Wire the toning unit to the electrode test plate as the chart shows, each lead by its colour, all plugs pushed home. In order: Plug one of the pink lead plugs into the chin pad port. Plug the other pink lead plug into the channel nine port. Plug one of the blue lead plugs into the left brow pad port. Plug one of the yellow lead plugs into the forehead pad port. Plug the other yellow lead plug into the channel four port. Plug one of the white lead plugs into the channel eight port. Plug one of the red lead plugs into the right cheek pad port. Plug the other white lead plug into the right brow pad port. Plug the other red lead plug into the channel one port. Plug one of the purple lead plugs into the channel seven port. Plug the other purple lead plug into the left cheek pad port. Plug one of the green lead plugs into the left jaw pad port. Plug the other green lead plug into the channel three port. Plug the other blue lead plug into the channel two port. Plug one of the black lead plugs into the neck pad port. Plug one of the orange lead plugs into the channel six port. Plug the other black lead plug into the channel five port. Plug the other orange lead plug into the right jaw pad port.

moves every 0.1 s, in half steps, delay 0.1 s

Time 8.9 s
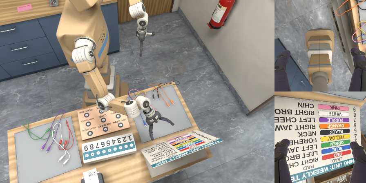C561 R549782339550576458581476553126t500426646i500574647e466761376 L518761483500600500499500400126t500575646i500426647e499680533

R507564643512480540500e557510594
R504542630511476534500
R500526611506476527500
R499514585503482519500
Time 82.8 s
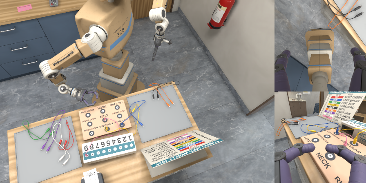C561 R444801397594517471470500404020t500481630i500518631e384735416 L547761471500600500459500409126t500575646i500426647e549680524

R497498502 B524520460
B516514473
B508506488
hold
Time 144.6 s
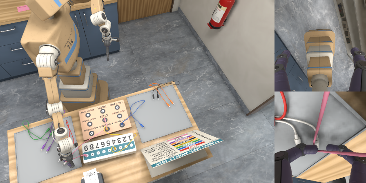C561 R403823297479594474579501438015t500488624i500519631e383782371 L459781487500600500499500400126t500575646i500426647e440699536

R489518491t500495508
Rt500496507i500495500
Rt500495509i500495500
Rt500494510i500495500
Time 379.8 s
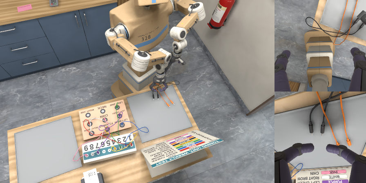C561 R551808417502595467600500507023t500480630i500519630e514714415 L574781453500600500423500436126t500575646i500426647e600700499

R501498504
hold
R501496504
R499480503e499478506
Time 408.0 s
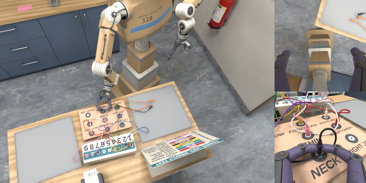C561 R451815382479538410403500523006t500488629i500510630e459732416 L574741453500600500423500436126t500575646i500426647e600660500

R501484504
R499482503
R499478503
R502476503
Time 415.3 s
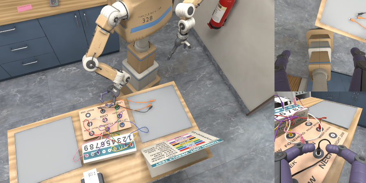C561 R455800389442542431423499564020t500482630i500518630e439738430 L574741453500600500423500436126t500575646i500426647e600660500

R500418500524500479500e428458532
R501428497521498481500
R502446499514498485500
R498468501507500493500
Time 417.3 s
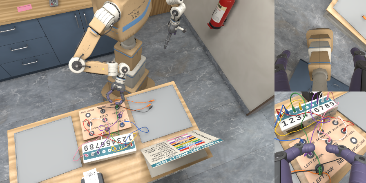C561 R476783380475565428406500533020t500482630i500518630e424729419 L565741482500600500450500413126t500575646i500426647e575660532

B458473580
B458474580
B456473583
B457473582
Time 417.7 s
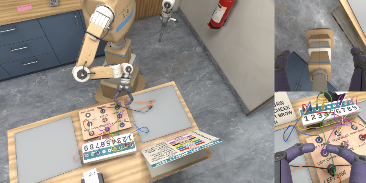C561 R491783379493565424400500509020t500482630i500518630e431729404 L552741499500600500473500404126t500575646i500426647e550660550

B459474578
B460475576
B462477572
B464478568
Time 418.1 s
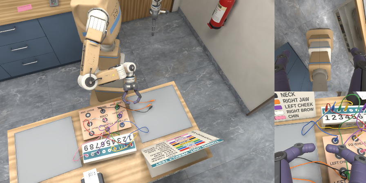C561 R505783381511565425401500485020t500482630i500518630e441729391 L537741512500600500496500400126t500575646i500426647e522660562

B467479563
B470481558
B473484551
B478487542
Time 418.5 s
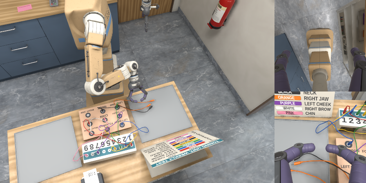C561 R516783385525565428406500467020t500482630i500518630e452729382 L522741520500600500515500401126t500575646i500426647e498660566

B481489534
B486492525
B491495518
B496498509
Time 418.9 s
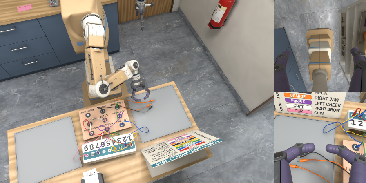C561 R521783387532565431409500458020t500482630i500518630e459729379 L515741523500600500524500403126t500575646i500426647e484660566

hold
hold
hold
hold
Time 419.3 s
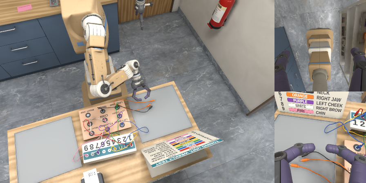C561 R522783388532565431410500457020t500482630i500518630e460729378 L514741523500600500525500403126t500575646i500426647e482660566

R509512513511498478500t500498500i500501501
R522526526522498458500
R521524524527500462500i500501500
R515520519529502475500
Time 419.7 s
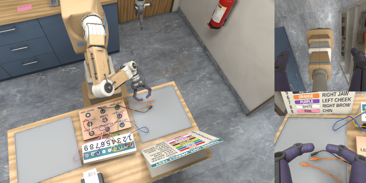C561 R525787391546564438412522458022t500480630i500519631e464724376 L514741523500600500525500403126t500575646i500426647e483660566

R512520518531500481500
R511520517531500481500
R511524512543508485500e542436491
R510528508561516490500e514430485
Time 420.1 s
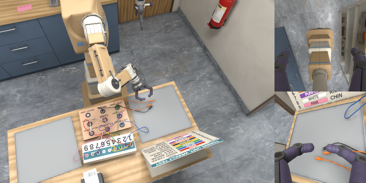C561 R530791395555569453417544466023t500480630i500519631e473714374 L514741523500600500525500403126t500575646i500426647e483660566

R507528507569522495500e500436483
R507524507572526499500
R506522506572532507500
R505520504572540509500
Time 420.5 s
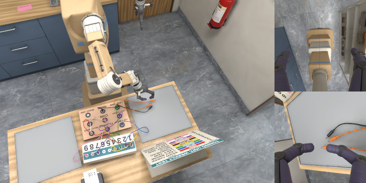C561 R532798397552584481416554507023t500480630i500519631e475701371 L514741523500600500525500403126t500575646i500426647e483660566

R505518504569546513500
R504514502564548517500
R502512499561552519500
R499514498556554522500
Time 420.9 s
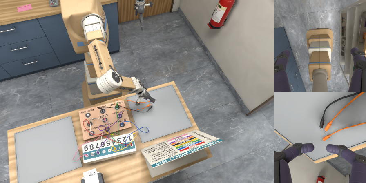C561 R533803398541591509424529558023t500480630i500519631e474696370 L514741523500600500525500403126t500575646i500426647e483660566

R498518501542544520500
R498522501526530514500
R497516502513516505500
hold
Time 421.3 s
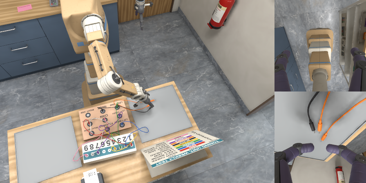C561 R533808398535591524443501582023t500480630i500519631e475699370 L514741523500600500525500403126t500575646i500426647e483660566

R497498502500500500500
hold
hold
L497498502
hold
R498496501
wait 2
R508510516500504500500
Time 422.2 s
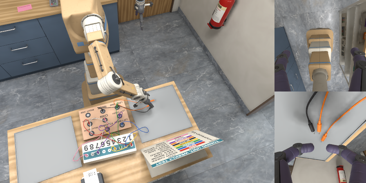C561 R533808398535591524443500582023t500480630i500519631e475700371 L514741523500600500525500403126t500575646i500426647e483660566

R519526528500506500500
R526534535499508498500
R527536537499510498500
R524536535
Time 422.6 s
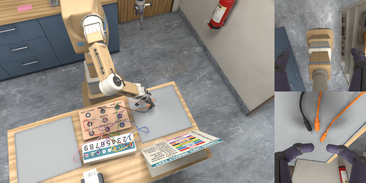C561 R537814402536591523447500585023t500480630i500519631e476709373 L514741523500600500525500403126t500575646i500426647e483660566

R517534529500504500500
R510534518
R503532508
R498524501
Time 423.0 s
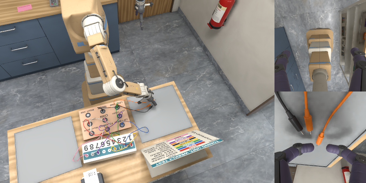C561 R542822408536591522450499586023t500480630i500519631e478719378 L514741523500600500525500403126t500575646i500426647e483660566

R497518502t500506500i500495500
R497508502
hold
Rt500502501i500496501
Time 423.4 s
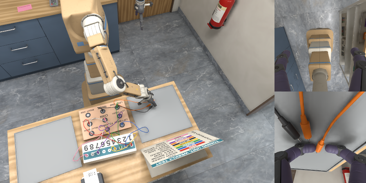C561 R542826408537590522450500586014t500485629i500516630e479723380 L514741523500600500525500403126t500575646i500426647e483660566

Ri500496501
Rt500502501i500496501
Rt500500499i500497499
Rt500505496i500489494
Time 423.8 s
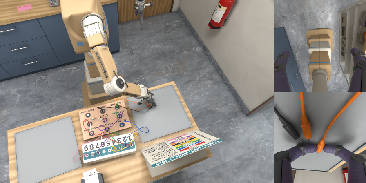C561 R542826408537590521450500586009t500487629i500512630e479723380 L514741523500600500525500403126t500575646i500426647e483660566

Rt500511493i500482488
Rt500512493i500482488
Rt500513493i500481489
hold
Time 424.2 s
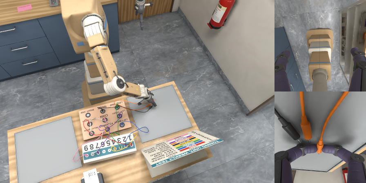C561 R542827408537591521450500586007t500487628i500510628e479723380 L514741523500600500525500403126t500575646i500426647e483660566

hold
Ri500481488
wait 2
R495496503
R493492507
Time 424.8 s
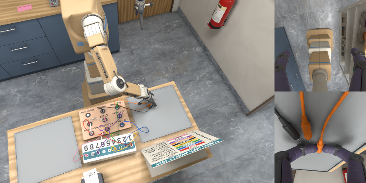C561 R542827408537591521450500586006t500487629i500510629e479723380 L514741523500600500525500403126t500575646i500426647e483660566

R491490516
R490488524t500510494i500485491
R486490533t500506496i500491495
R484494537t500506497i500492496
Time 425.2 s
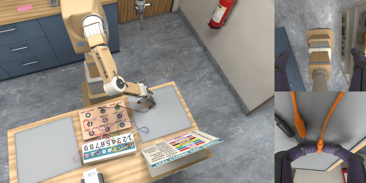C561 R541826411537591521450500586006t500488629i500510629e478722380 L514741523500600500525500403126t500575646i500426647e483660566

R485500532
R489504522
R493504514
R496502508t500504497i500494497
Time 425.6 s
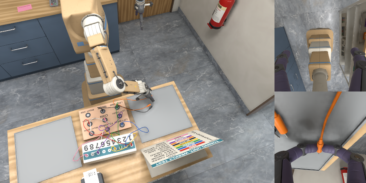C561 R539826418536591521450500587006t500487629i500510630e478724380 L514741523500600500525500403126t500575646i500426647e483660566

Rt500501499i500498499
Rt500499500i500501500
Rt500497500i500503500
Rt500495501i500505500
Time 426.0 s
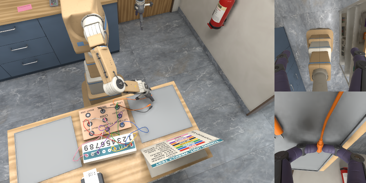C561 R539826418537591521450500586008t500487629i500511630e478724381 L514741523500600500525500403126t500575646i500426647e483660566

Rt500492501i500508500
Rt500492502i500508501
Rt500493502
hold
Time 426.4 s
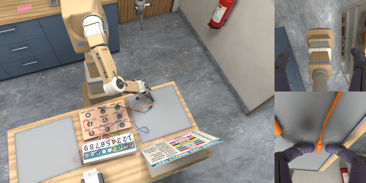C561 R538826418536591522450500586021t500480629i500518630e478724381 L514741523500600500525500403126t500575646i500426647e483660566

hold
Ri500501501
hold
Rt500502501i500499500
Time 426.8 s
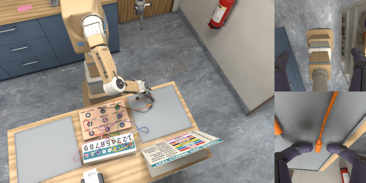C561 R539826418537591522450500586026t500478629i500520630e478724381 L514741523500600500525500403126t500575646i500426647e483660566

R497488499t500505499i500495498
R497474499t500507498i500492497
R498454501t500500501i500501501
R496442498t500498501
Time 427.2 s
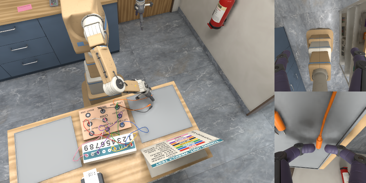C561 R539823418537591521450500587015t500483628i500515628e478723379 L514741523500600500525500403126t500575646i500426647e483660566

R493450476
R489462452500496500500
R487470441500494500500
R487472439500494500500
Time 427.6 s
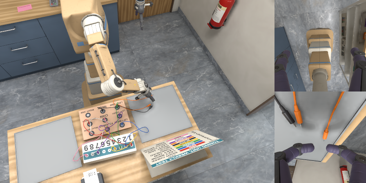C561 R537814411536591522448500586022t500480630i500519631e477713375 L514741523500600500525500403126t500575646i500426647e483660566

R486472440500494500500
R487472446
R492482467500498500500
R495492489
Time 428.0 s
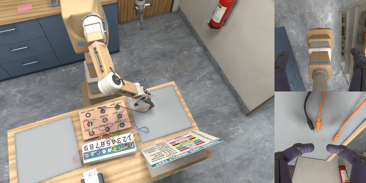C561 R535808398536591523446500584023t500480630i500519631e475702371 L514741523500600500525500403126t500575646i500426647e483660566

hold
hold
R497480502
R497468502500502500500
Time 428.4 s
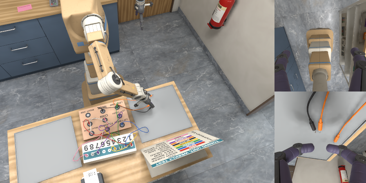C561 R535808398535591523445500584023t500480630i500519631e475701371 L514741523500600500525500403126t500575646i500426647e483660566

R498490501500504500500
R498518501500504500500
R497518499
hold
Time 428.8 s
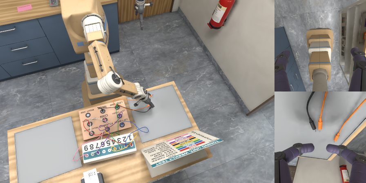C561 R535808398536591522447500585023t500480630i500519631e475700371 L514741523500600500525500403126t500575646i500426647e483660566

hold
hold
R501516504t500506500i500495500
R502534506
R503540505499500498500t500505500i500495500
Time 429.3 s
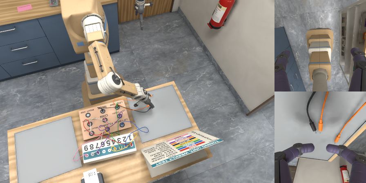C561 R535810398536591522447500585020t500482630i500518631e475703371 L514741523500600500525500403126t500575646i500426647e483660566

R501538504t500503500i500495500
R501532504i500495500
R501530504t500503500i500495500
R499524503t500503500i500495500
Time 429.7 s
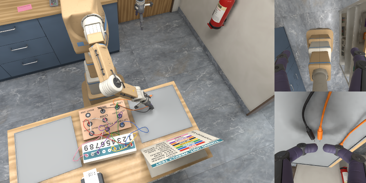C561 R536819399536591522447500585008t500487630i500512631e475712374 L514741523500600500525500403126t500575646i500426647e483660566

R497518502t500504500i500495500
R496512501t500504500i500495500
R496506501t500504500
R496506501t500504500i500499500
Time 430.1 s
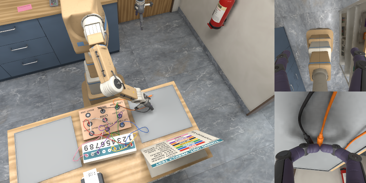C561 R536824399536590522447500585000t500491630i500507631e475716375 L514741523500600500525500403126t500575646i500426647e483660566

R497508502t500501499i500495498
R493508507t500501499i500494497
R488506515t500501499
R488504518
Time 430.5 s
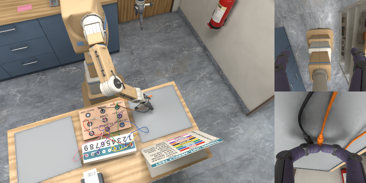C561 R536824399537590522447501585000t500493628i500507630e475717376 L514741523500600500525500403126t500575646i500426647e483660566

R488504518
R486502519t500501501i500495498
R486502519i500494497
R487504521t500502500
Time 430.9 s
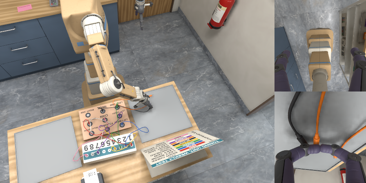C561 R535824403537591522447501585000t500493627i500506630e475717375 L514741523500600500525500403126t500575646i500426647e483660566

R491500516t500503499i500493496
R492498510t500504499i500492496
R494494506t500504498i500492495
R495484503t500499499i500498497
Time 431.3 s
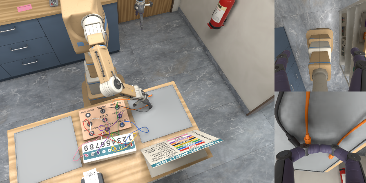C561 R533825406536591522447501585000t500493628i500505630e475717376 L514741523500600500525500403126t500575646i500426647e483660566

R498472501t500491502i500508500
R498460501t500487502i500515501
R496448501t500489502i500514502
R492436498
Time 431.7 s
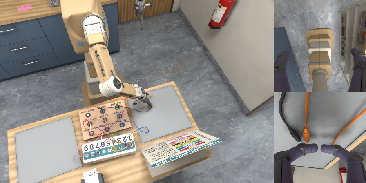C561 R533820406536591522447501585010t500485630i500511629e475713374 L514741523500600500525500403126t500575646i500426647e483660566

R487432495
R489456495t500500499i500501500
R496486501t500501500
hold
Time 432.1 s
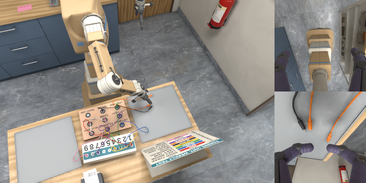C561 R531808405536591522447501585024t500479630i500520631e474701371 L514741523500600500525500403126t500575646i500426647e483660566

hold
R502516492500516500500
R508536483500532500500
R511544481502538499500
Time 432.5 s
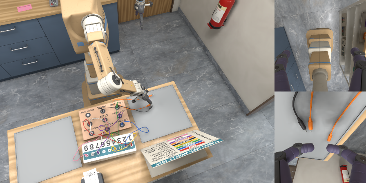C561 R532810404537591520452500587023t500480630i500520631e474703371 L514741523500600500525500403126t500575646i500426647e483660566

R511544481500536500500
R507540488500522500500
R502534496
R497526499
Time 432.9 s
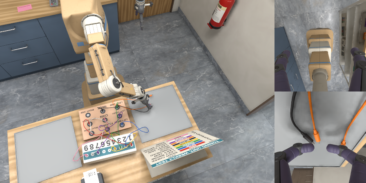C561 R535820400541591512473499596023t500480630i500520631e474713374 L514741523500600500525500403126t500575646i500426647e483660566

R497518502
R495510503
R494504506
R494508509
